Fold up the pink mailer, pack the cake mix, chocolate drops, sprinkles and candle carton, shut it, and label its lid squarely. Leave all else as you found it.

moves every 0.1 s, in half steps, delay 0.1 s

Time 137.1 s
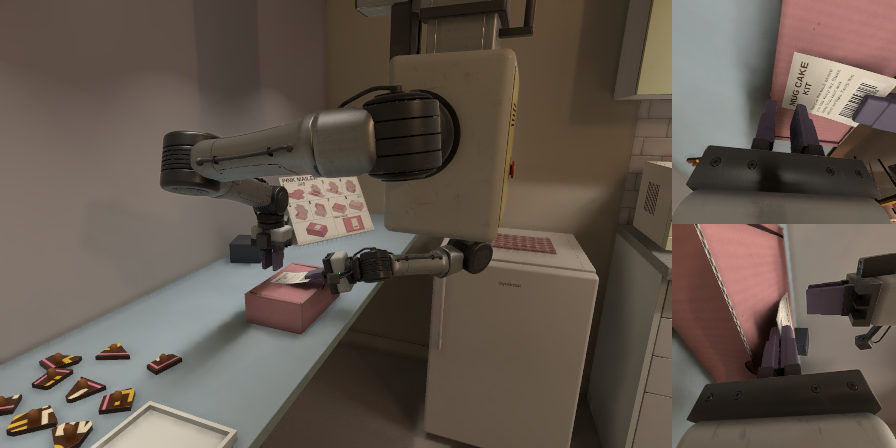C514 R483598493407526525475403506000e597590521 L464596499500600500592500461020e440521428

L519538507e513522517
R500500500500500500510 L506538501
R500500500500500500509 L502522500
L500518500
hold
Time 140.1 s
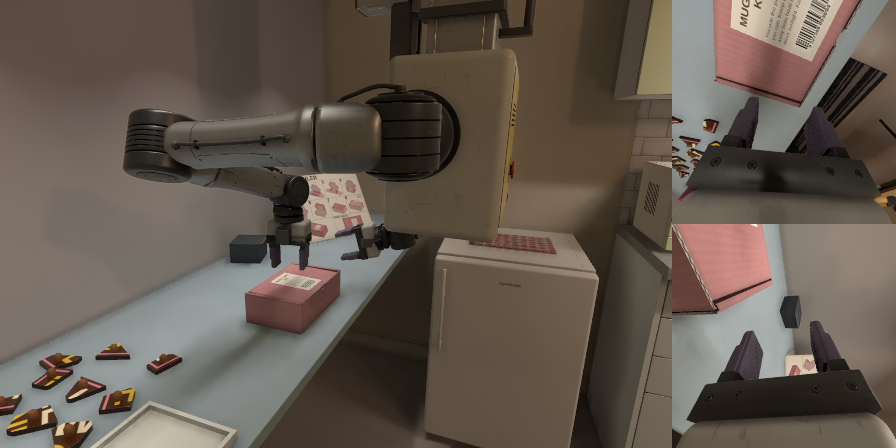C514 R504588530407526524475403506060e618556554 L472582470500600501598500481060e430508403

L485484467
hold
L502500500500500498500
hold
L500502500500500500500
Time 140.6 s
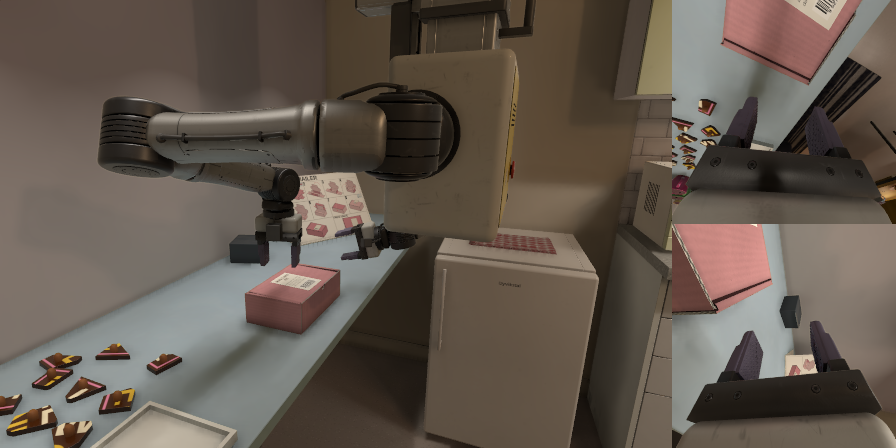C514 R504588530407526524475403506060e618556554 L470579464500600501599500486060e429507398

R501498506
R514492535 L500500500
R527486564
R534484581
R532484575
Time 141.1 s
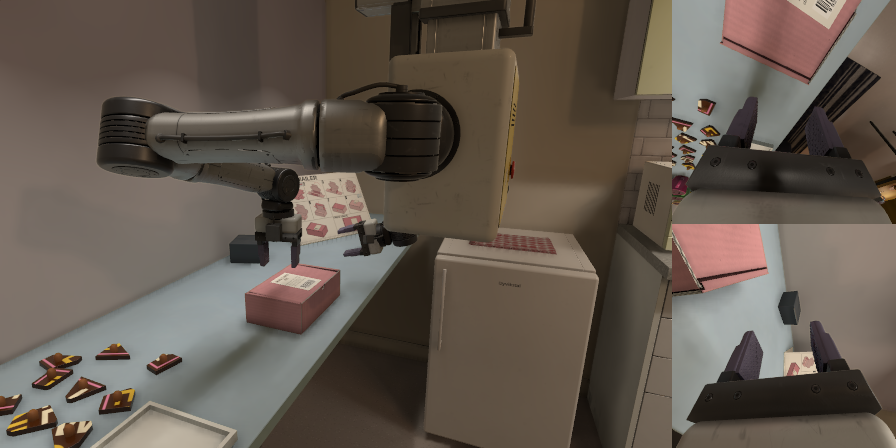C514 R508586539407526524475403506060e621542561 L470579464500600501599500486060e429507398

R518490546
hold
hold
hold
hold
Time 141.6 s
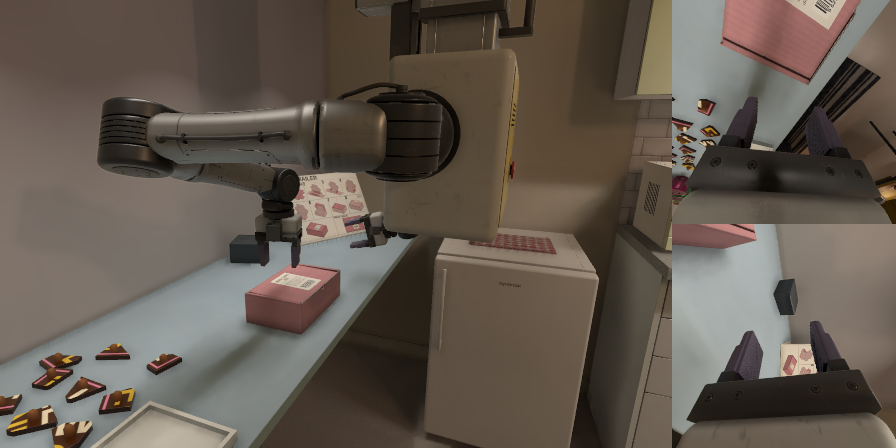C514 R511585547407526524475403506060e621534565 L469579464500600500599500486060e429507398

hold
hold
hold
hold
hold
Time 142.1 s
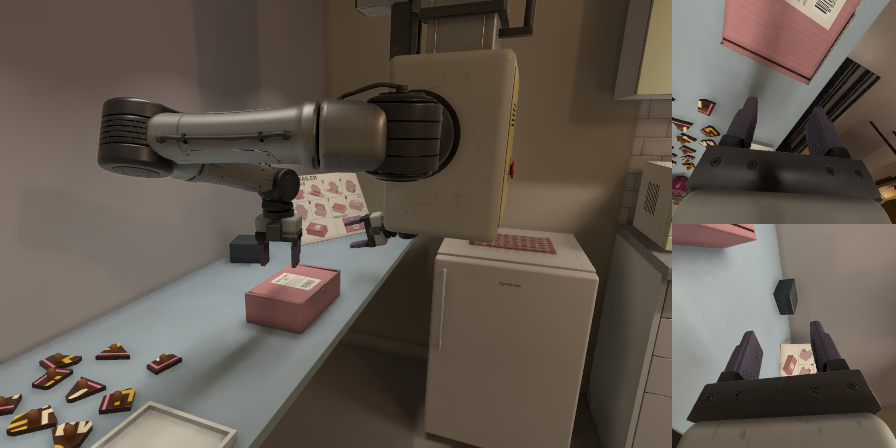C514 R511585547407526524475403506060e621535565 L469579464500600500599500486060e429507398

hold
hold
hold
hold
hold
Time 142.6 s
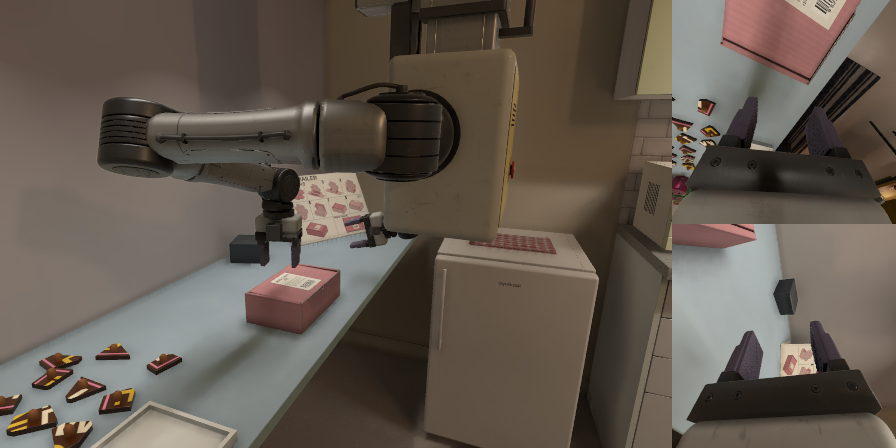C514 R511585547407526524475403506060e621535565 L469579464500600500599500486060e429507398

done
